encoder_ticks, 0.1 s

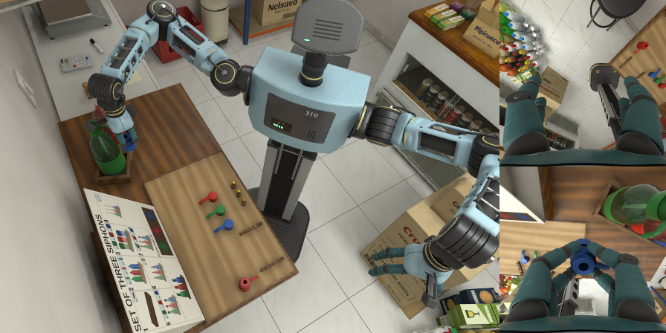R joints 57 117 -56 119 -75 86 -49, 299 -489 305, 0 1 -100, -59 -81 -1, 7, tips 21 -10 130, 19 14 131, -19 12 131, -19 -11 130. L joints 143 56 -126 88 117 -101 116, 465 346 445, 0 0 -100, 0 -100 0, 112, tips 19 66 131, 19 -66 131, -19 -66 131, -19 66 131. Torso joints 839. Base. Camera 780 47 1165, -52 -14 -84, -35 94 7
2691,3383,1414,3396,1195,3028,1492,7,21,-10,130,19,14,131,-19,12,131,-19,-11,130,3678,2690,611,3054,3375,895,3363,112,19,66,131,19,-66,131,-19,-66,131,-19,66,131,839,0,0,2048

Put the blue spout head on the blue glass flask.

2753,3459,1370,3334,1211,3068,1213,0,19,16,113,19,-27,101,-19,-27,101,-19,27,101,3677,2692,610,3057,3373,897,3365,112,19,66,131,19,-66,131,-19,-66,131,-19,66,131,840,0,0,2048
